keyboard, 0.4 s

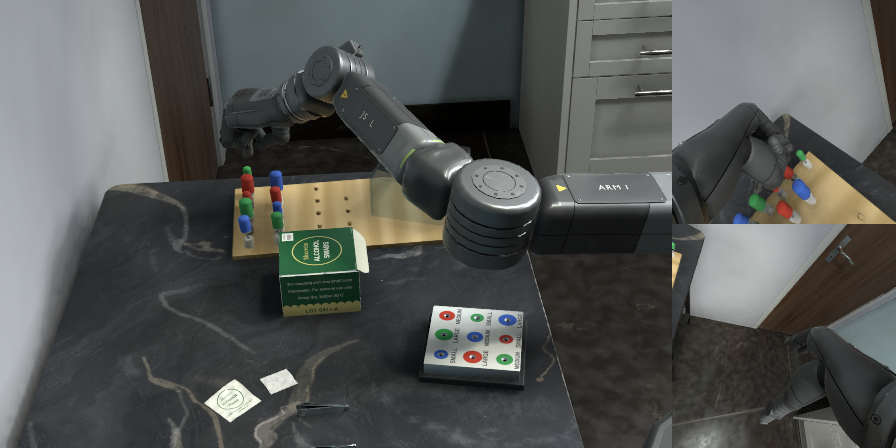R 253 559 1540, 0 100 0, -88 0 47, 96, tips 15 -12 123, 21 106 124, 4 106 125, -13 107 122, -28 104 102. L -164 711 1295, -27 94 21, 88 33 -35, 0, tips 22 -44 80, 18 -47 124, 6 -44 75, -10 -40 66, -22 -39 60. Camera 796, -3 55 84, 100 5 0

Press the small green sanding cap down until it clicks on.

L> a1 f6 w3
